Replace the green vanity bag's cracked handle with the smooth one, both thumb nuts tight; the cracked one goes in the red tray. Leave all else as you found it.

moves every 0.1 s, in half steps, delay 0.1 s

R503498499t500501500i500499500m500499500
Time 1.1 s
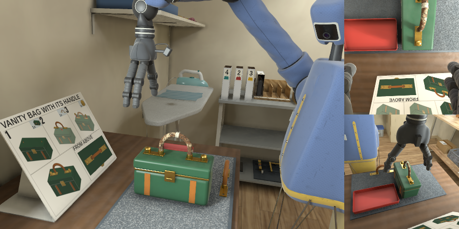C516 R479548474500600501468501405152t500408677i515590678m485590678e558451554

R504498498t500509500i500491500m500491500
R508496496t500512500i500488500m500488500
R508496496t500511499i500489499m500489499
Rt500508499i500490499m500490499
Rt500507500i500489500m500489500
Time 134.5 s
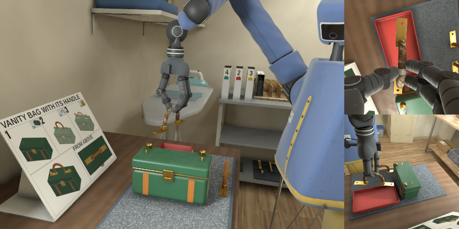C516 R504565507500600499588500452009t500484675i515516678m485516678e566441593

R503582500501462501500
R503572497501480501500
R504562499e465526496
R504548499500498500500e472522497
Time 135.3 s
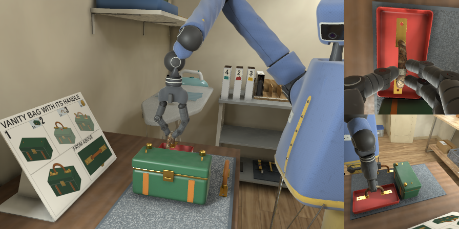C516 R504588508501600500597499476009t500484675i515516678m485516678e555449592

hold
hold
R500498497
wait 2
R500514497
R500534497
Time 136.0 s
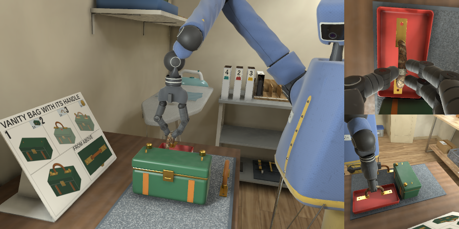C516 R504588508500600500597500476009t500484675i515516678m485516678e555449592

R501542499t500509497i500491497
R501538499
R503528497
R503520497t500507498i500494498m500493498e489510497
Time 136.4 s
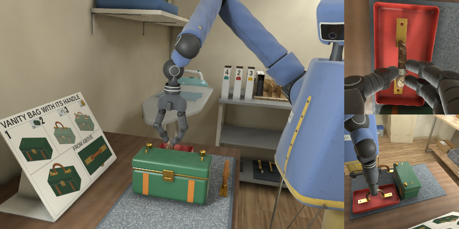C516 R503597508501600500597499476009t500484676i515515678m485516678e549454591

R503510497t500502499i500498499m500498499
Rt500499500i500501500m500501500
Rt500498500i500503500m500503500
Rt500497500i500504500m500504500
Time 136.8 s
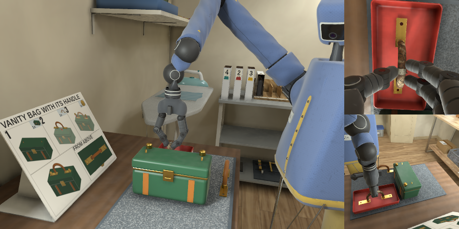C516 R504600507500600500597500475011t500483676i515516678m485516678e548455591

Rt500496500i500505500m500505500
Rt500493500i500507500m500507500
Rt500494500m500506500
Rt500495500i500504500
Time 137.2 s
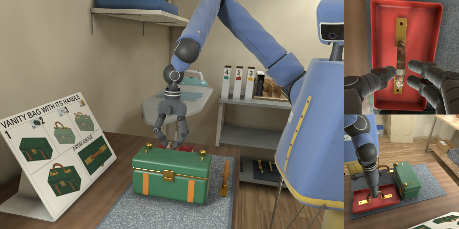C516 R504600507500600500597500476021t500478676i515521678m485521678e548455591

hold
R501498499
hold
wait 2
R503470497t500499500i500502500m500501500
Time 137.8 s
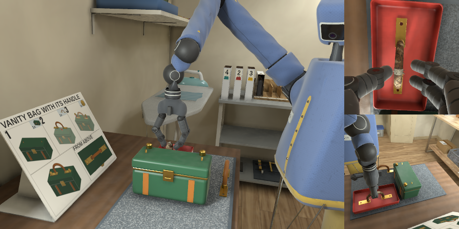C516 R504600507500600500597500476030t500473676i515525678m485525678e548455591

R508442494
R530434479e535466499
R554444460e531466489
R572464445e518476479
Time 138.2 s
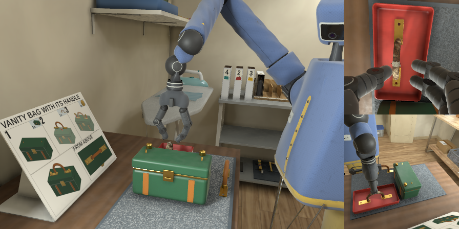C516 R506591506500600500597500476032t500472676i515527678m485526678e554450591

R585488438e504486473
R589500434e497492466
R592500434e496492465
R592498434499502499500e496492462
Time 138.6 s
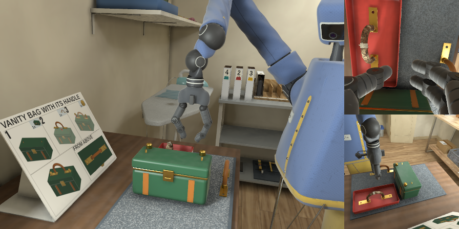C516 R524586493500600500597501475032t500472676i515527678m485526678e557445584

R591498435e496494459
R584502439e494498455
R572508445e490502456
R552524459
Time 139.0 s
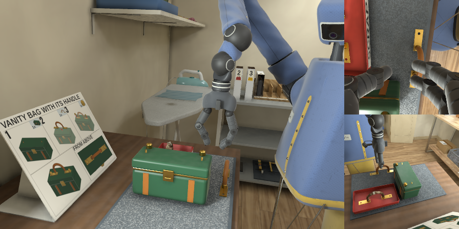C516 R543587479499600500597501474032t500472676i515527678m485526678e557442574

R531536477
R513526490
hold
hold
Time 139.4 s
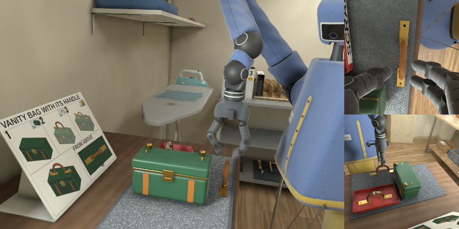C516 R551593474500600500597500475032t500472676i515527678m485526678e553445566

R503498497
R503500497
hold
hold
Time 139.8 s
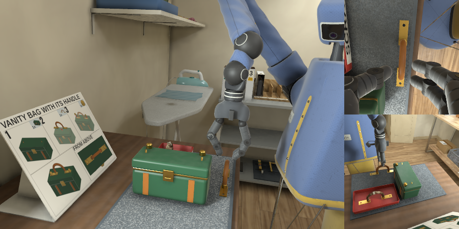C516 R551593474500600500597500475032t500472676i515527678m485526678e553445567

R501500499
hold
hold
hold
R501518499t500504500i500496500m500495500
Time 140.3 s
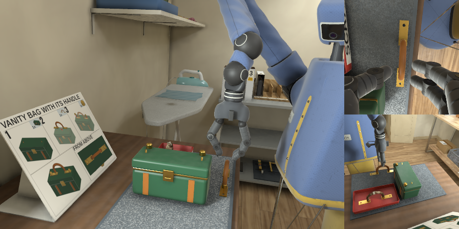C516 R551593474500600500597500475032t500472676i515527678m485526678e553445567

R500536497
R500538497t500504500i500496500e479518482
R500528497t500501500i500499500m500499500
R503514497t500504499i500497499m500497499
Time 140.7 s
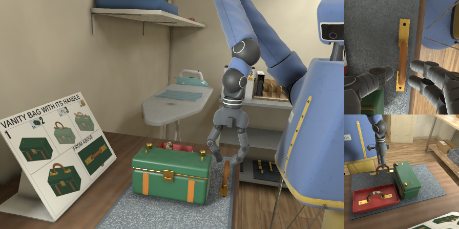C516 R551599474500600500597500475025t500476676i515523678m485522678e549448564

Rt500501500i500499500m500499500
Rt500505499i500497499m500496499
Rt500501501i500499501m500498501
Rt500503501i500492501m500496501
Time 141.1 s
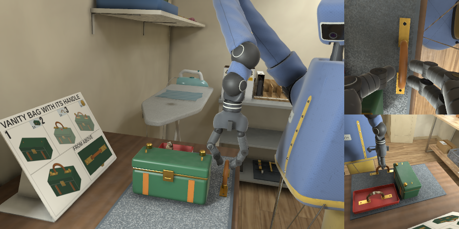C516 R551601474500600500597500475020t500478676i515521677m485520677e548449563

Rt500503501i500497501
Rt500505500i500495500m500495500
Rt500501500i500499500m500499500
Rt500504498i500495498m500496498
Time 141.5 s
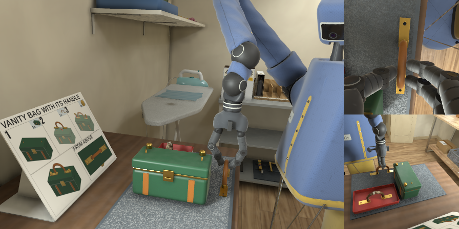C516 R551601474500600500597500475013t500482677i515517678m485517679e548449563

Rt500508496i500492497m500493497
Rt500511495i500490496m500491496
Ri500491497
Rm500491497
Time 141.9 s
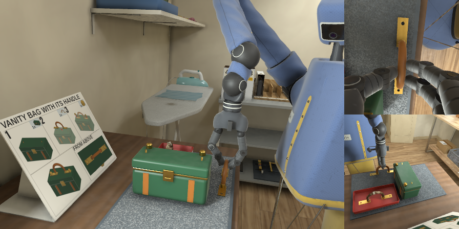C516 R551601474500600500597500475010t500483676i515516678m485516678e548449563

hold
hold
hold
R501496499
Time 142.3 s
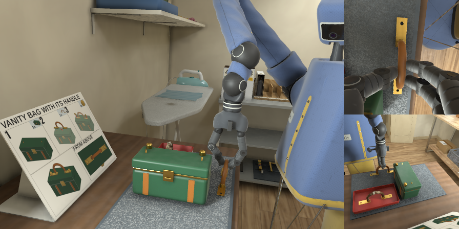C516 R551601474500600500597500475010t500483676i515516678m485515678e548449563

R501494499
R503490497
R503486497
R501478499
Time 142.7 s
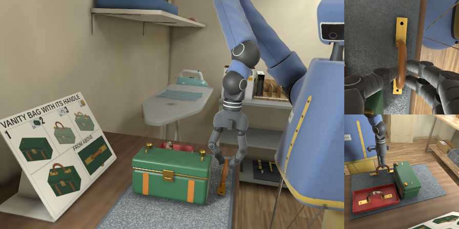C516 R551600474500600500597500475010t500483676i515516678m485515678e548449563

R501474499
R501482499
hold
hold
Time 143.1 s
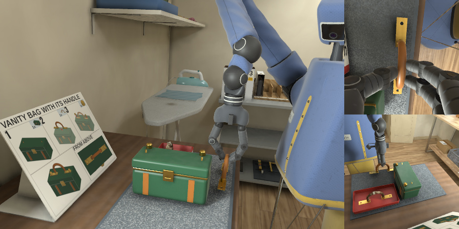C516 R551596474500600499597500475010t500483676i515516678m485515678e551447565

R503478497
R503452497e528476517
R503432500e542468526
R501420499e547468530
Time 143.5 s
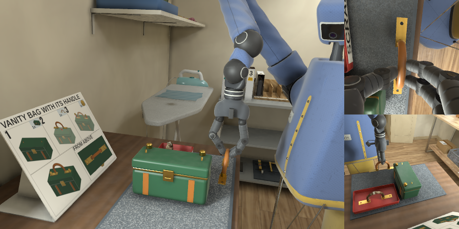C516 R551589474500600499597500475010t500483676i515516678m485515678e554444567

R501412499e549468533
R500408497501504499500e549468530
R499408496501526499500e544474527
R493414490501552499500e534482520
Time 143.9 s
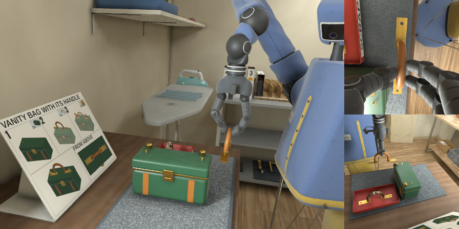C516 R551570474500600499596500471010t500483676i515516678m485515678e565436574

R468440476501564499500e507496493
R441468457500564500500e480508466
R425490448503564500500e462516450
R424498446503564500500e458522446
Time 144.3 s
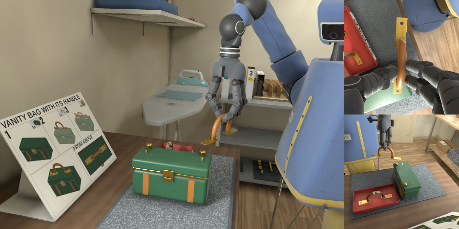C516 R542558468500600499572499430010t500483676i515516678m485515678e568434574

R425500448501564501500e460524449
R427500452500564503500e462524450
R432500455500564503500e460526455
R439500456499564501500e462528456
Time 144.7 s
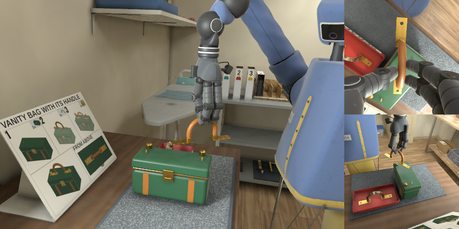C516 R524559457501600500529500404010t500483676i515516678m485515678e559440561

R449510463499564501500
R463522472501560501500
R482526484501542501500
R496524493500520503500
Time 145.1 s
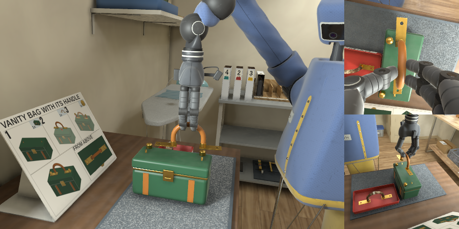C516 R514562450501600501483501401010t500483676i515516678m485515678e550447553

R501516499500508503500
hold
R501500499
hold
hold
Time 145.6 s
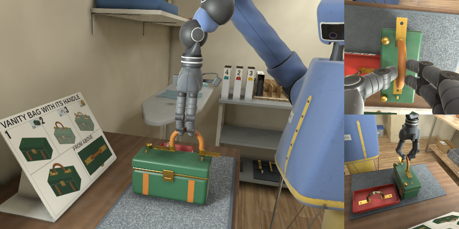C516 R514565450500600501477500403010t500483676i515516678m485515678e547449552

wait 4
Rt500509497i500490496m500490496
hold
hold
R490498501
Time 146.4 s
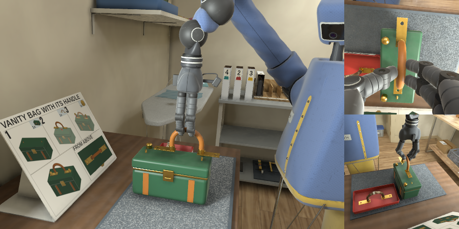C516 R514565450500600500477500403010t500483676i515515678m485515678e547449552

R476498504e497502500
R469500506e497504500
R467500504e496506499
R473502504e493508499
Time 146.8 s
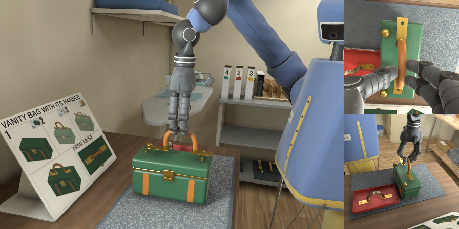C516 R508565451500600500477500403010t500483676i515515678m485515678e547450552

R483504503e493506499
R492502500e496504499
Re497502500
R501498499
